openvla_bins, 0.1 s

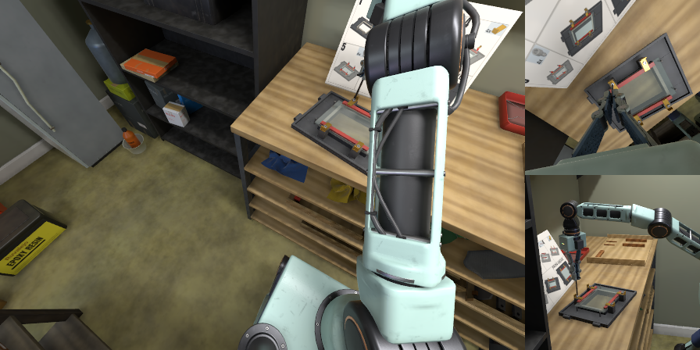R 301 -300 616, 0 53 85, 46 75 -47, 4. Base. Head 30 58. Camera 1392, 0 -53 -85

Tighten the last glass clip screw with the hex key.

128 128 129 128 127 126 0 128 128 128 128 128
